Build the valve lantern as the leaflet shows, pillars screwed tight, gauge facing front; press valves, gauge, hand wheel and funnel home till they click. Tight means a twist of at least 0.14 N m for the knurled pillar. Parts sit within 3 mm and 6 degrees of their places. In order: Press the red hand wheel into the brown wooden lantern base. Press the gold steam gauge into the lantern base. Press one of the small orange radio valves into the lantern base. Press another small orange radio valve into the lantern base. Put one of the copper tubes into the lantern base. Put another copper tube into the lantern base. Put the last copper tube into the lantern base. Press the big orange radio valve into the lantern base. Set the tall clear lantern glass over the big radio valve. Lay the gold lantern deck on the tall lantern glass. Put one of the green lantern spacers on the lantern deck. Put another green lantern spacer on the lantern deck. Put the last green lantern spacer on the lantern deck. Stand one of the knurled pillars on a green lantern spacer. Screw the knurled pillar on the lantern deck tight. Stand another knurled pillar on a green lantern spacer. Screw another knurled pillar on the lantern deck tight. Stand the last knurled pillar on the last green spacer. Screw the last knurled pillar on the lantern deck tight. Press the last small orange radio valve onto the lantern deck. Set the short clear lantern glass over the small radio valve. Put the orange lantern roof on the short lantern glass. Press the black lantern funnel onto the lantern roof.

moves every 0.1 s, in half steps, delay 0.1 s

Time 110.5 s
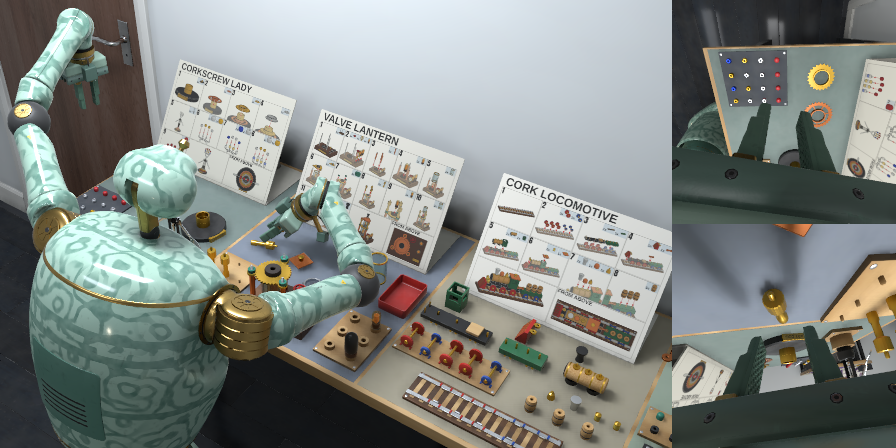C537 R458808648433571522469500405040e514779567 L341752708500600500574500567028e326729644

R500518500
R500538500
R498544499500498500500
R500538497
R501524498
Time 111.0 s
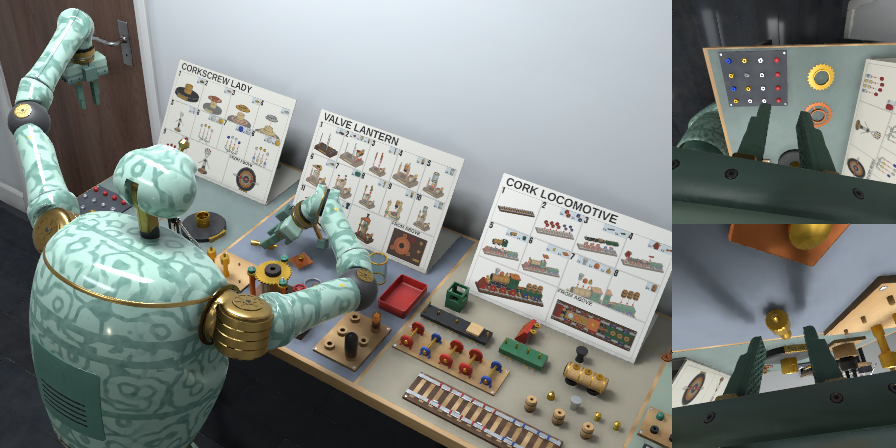C537 R458816648432571521470500405040e513784567 L341752708500600500574500567028e326729644

hold
hold
hold
R498498499500500500460
hold
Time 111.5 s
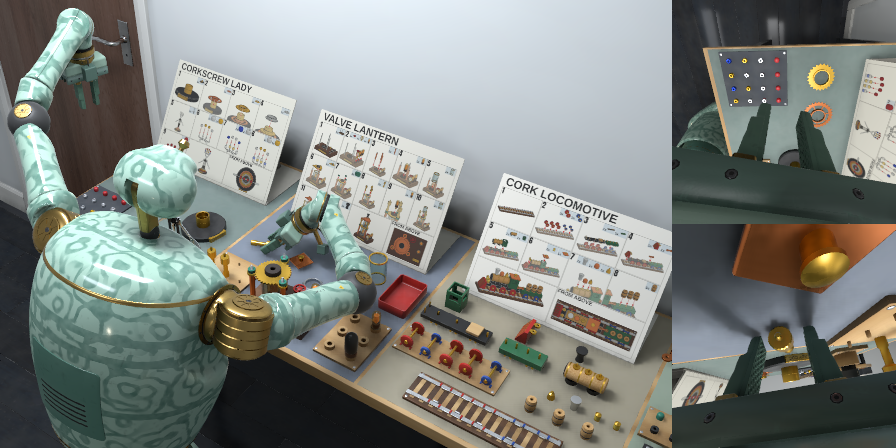C537 R458818648433571521470500405021e513784567 L341752708500600500574500567028e326729644

hold
hold
R501484498
R500456500
R500432500
R498418499
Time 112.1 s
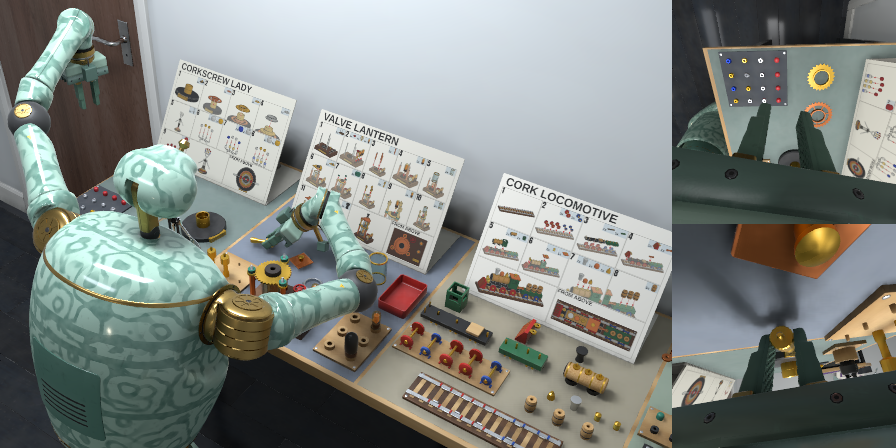C537 R458812648433571521470500405020e514780567 L341752708500600500574500567028e326729644

R500422497498494493500
R499438494496480483500
R498460490493466474500
R499482489495456465500
R502496488499450460500
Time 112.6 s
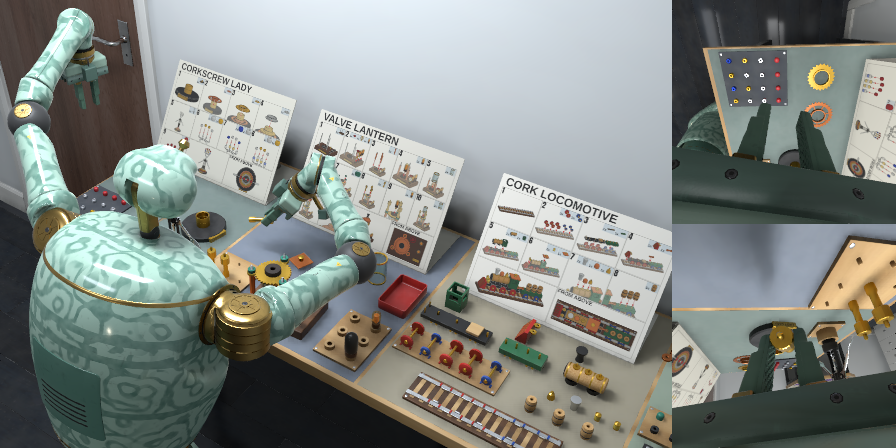C537 R458796647442581507488500401020e508762576 L341752708500600500574500567028e326729644

R503500490502448457500
R505500491507448457500
R505502494512448458500
R505502497513450459500
R503500500516450462500
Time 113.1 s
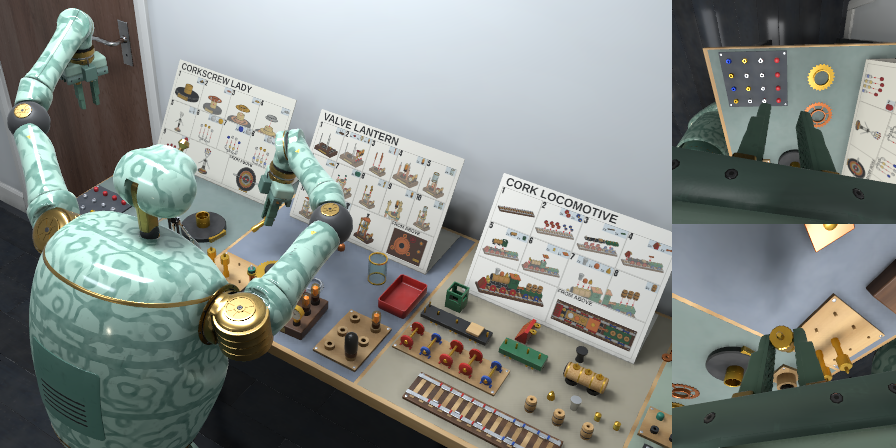C537 R459797645479597492537500407020e496747582 L341752708500600500574500567028e326729644

R502498501521450465500
R502498501525448466500
R500496503528450469500
R499496504530450473500e520486485
R496496505532450477500
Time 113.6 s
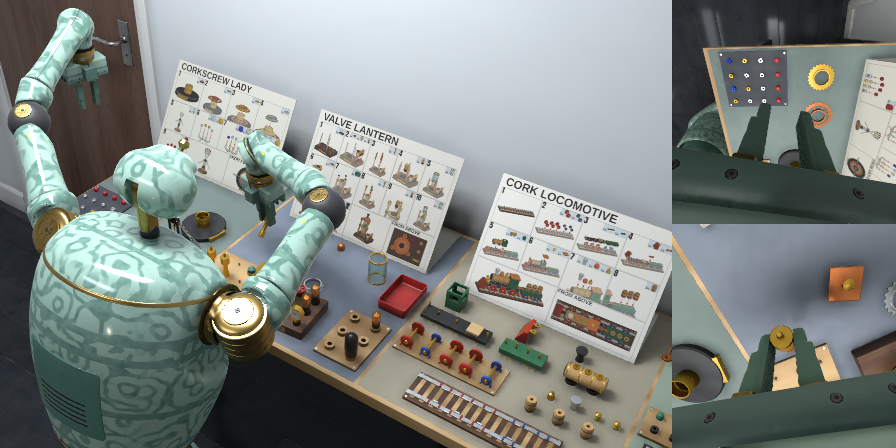C537 R459797646512598513576499435020e497739580 L341752708500600500574500567028e326729644

R494494508537450481500
R492494506537450484500
R491498505539450488500
R491510505536454491500
R489526504531460494500
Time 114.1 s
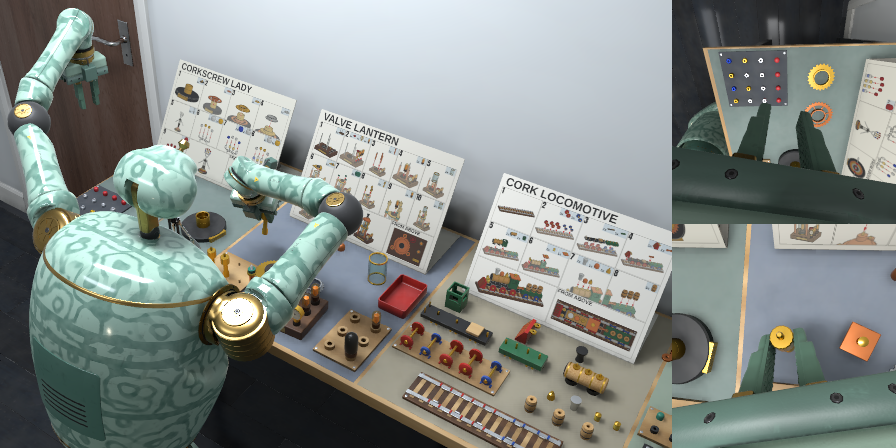C537 R458796648512584553598500478020e508741573 L341752708500600500574500567028e326729644

R492540501523474498500e531548487
R496550499510488500500e515548497
R498542499
R500518497
hold
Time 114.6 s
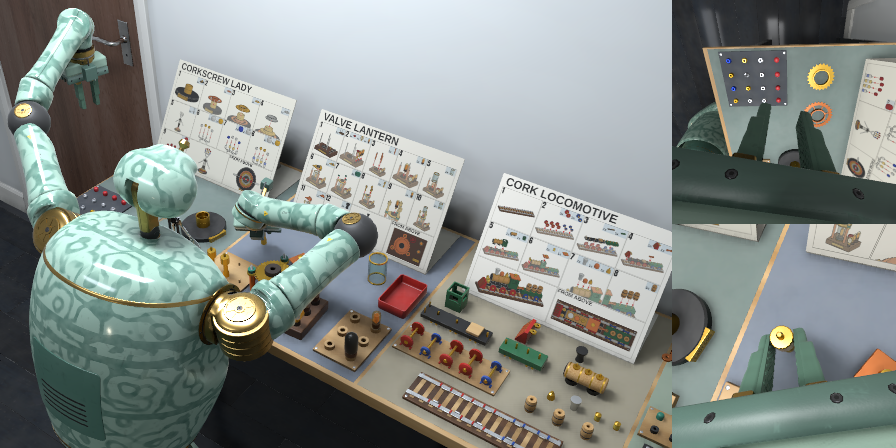C537 R456807649504576565600500495020e512750572 L341752708500600500574500567028e326729644

hold
hold
R500510500
R500520500
R498514499
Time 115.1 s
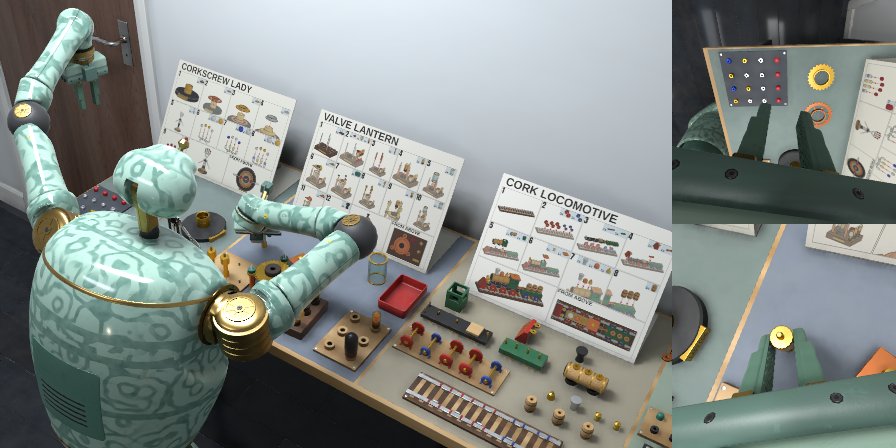C537 R456810649504576564600500495020e512751572 L341752708500600500574500567028e326729644

hold
hold
R498502499500500500520
hold
hold
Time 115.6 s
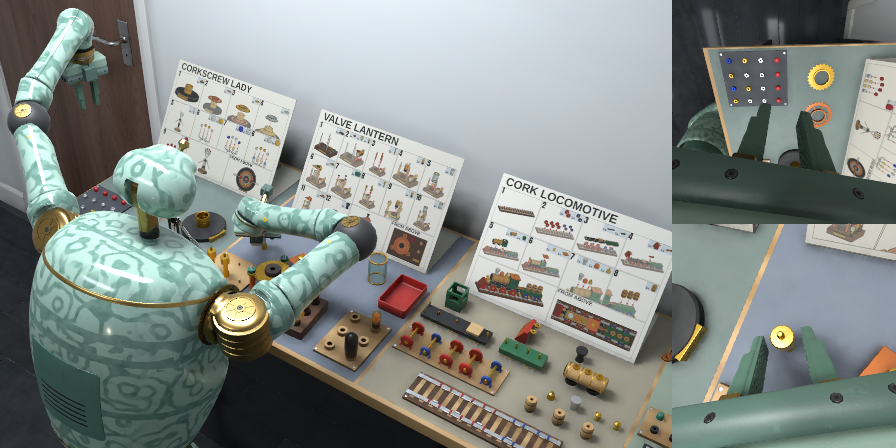C537 R456810649504576565600499494040e512752572 L341752708500600500574500567028e326729644

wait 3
R501496498
R501490498
R500480500
R500462500
R500446500
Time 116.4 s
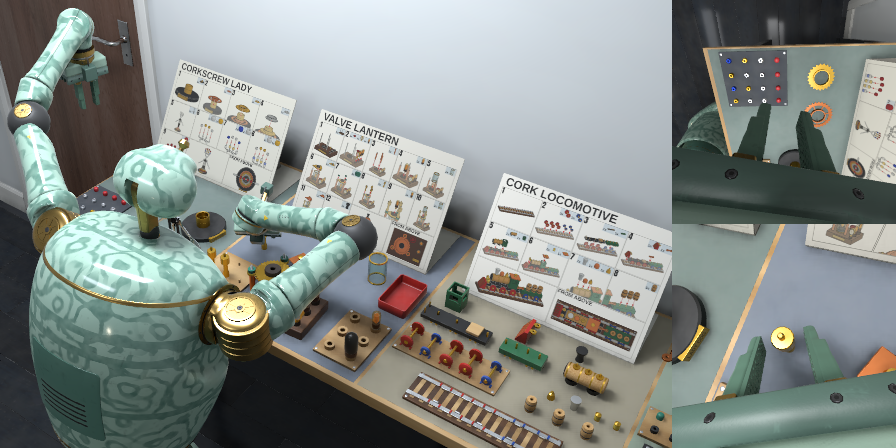C537 R456807649504576565600499495040e512749572 L341752708500600500574500567028e326729644

R498432499
R498424499
R500428500
R500440500
R501464498
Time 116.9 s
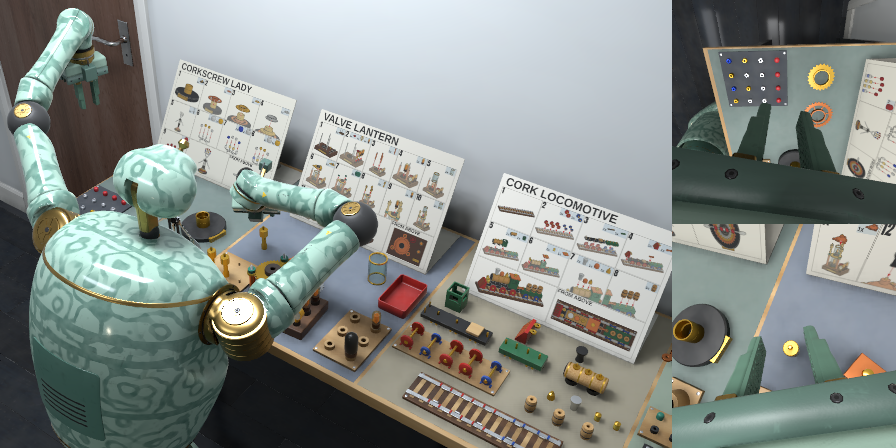C537 R456789649504576565600499495040e511738569 L341752708500600500574500567028e326729644

hold
hold
hold
R502510501484516500495
R504522501468532504500
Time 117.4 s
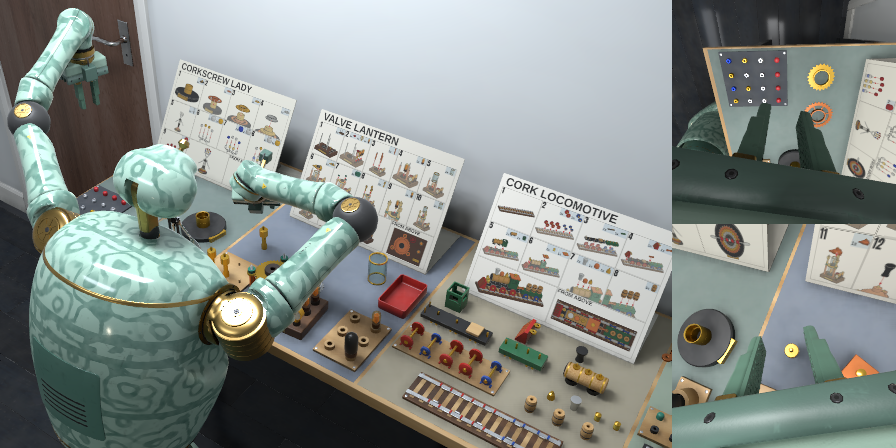C537 R457787649507579561599499490038e509736570 L341752707500600500574500567028e326729644

R503530500457544508500
R504534498450550513500e442512545
R500534497449552520500
R497534497452552523500
R496528499460546524500
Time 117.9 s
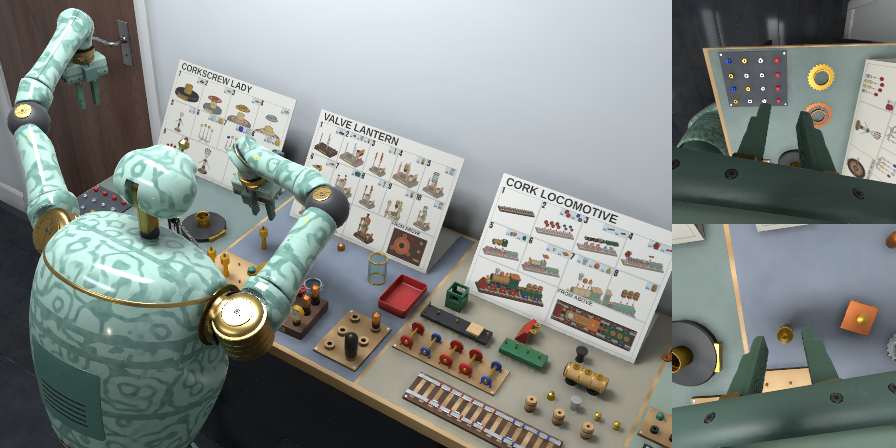C537 R457796649510598514584500446035e494740582 L341752708500600500574500567028e326729644

R494520501472536521500
R497510500485520511500
R500502500496506505500
hold
hold
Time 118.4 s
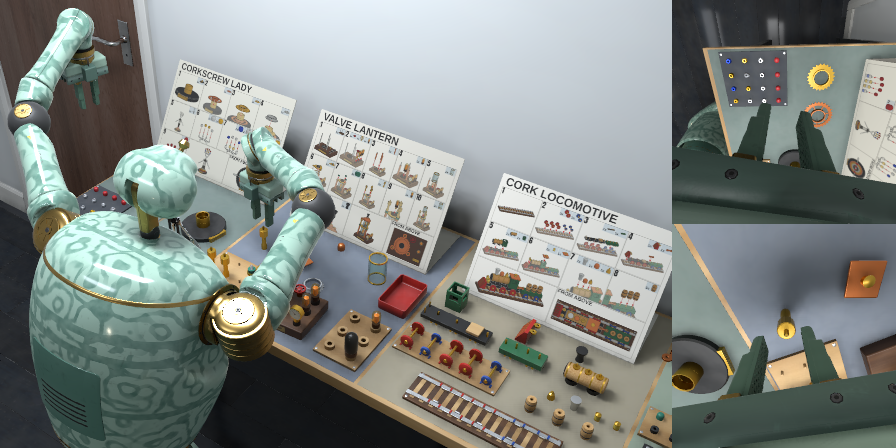C537 R456799649500600500574500432035e490743585 L341752708500600500574500567028e326729644

R501522496
R501544493
R502552494
R503548497
R501530498
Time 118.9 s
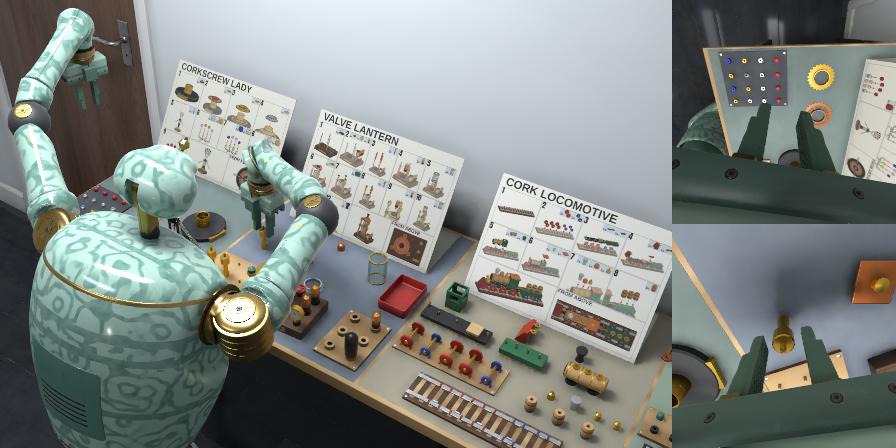C537 R457810648500600500574500433035e492749585 L341752708500600500574500567028e326729644

hold
hold
hold
R498498499500500500465
hold
hold
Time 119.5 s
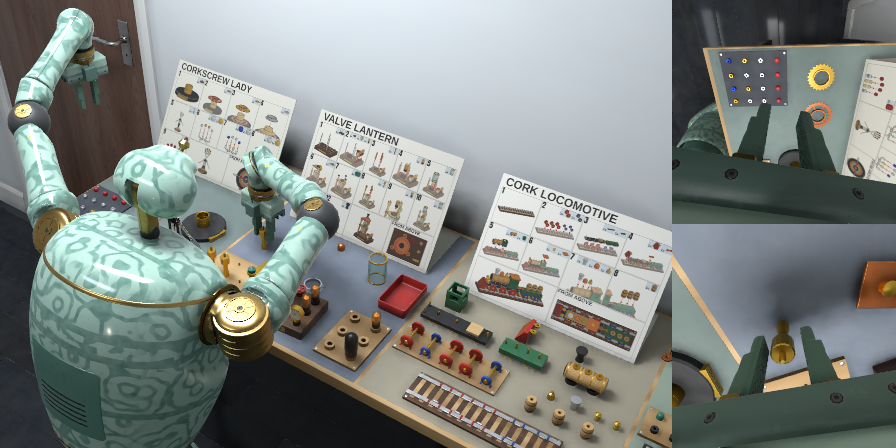C537 R456811648500600500574500433021e492750585 L341752708500600500574500567028e326729644

hold
R500484500
R500458500
R503430490501498498500
R507408472501492498500
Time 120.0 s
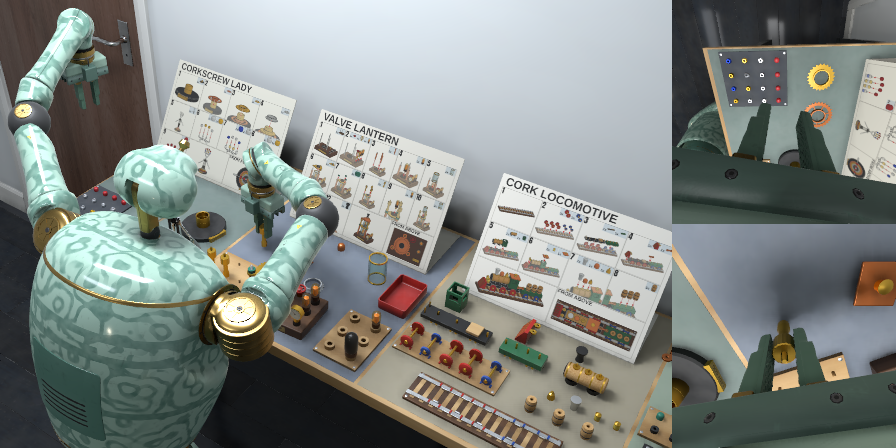C537 R457805648500600500574500433021e492745584 L341752708500600500574500567028e326729644

R512406448500484500500
R518416422497474500500
R523426403497468500500
R526430397497466500500e565462434
R524432395497466500500e557464431
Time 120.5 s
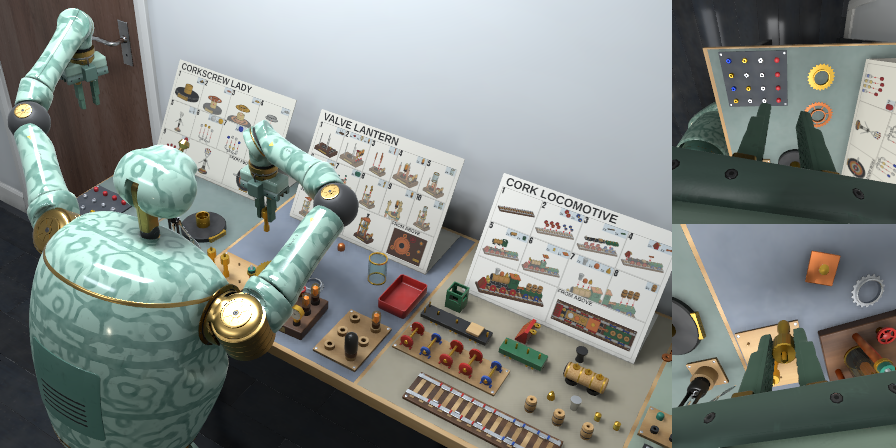C537 R461782629501600501587500450021e507730569 L341752708500600500574501567028e326729644

R525436394497466500500
R526448390497464500500
R529464384497462500500
R530480382496460499500
R529494384496460499500
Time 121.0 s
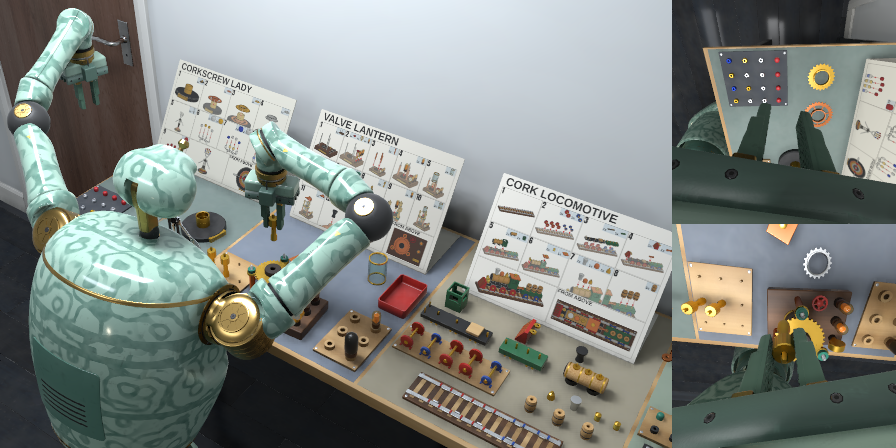C537 R468769599500600502599500483021e521724546 L341752708500600500574501567028e326729644

R522514404497468500500
R514538439497480500500
R506540471
R500520490
R498504496500498500500
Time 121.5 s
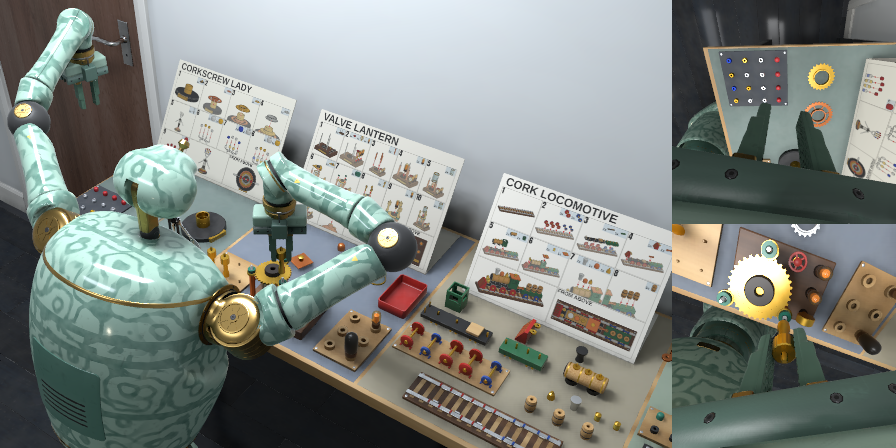C537 R473775581501600500600499503021e528728536 L341752708500600500574501567028e326729644

R500498497
hold
hold
R500506500
R502512501
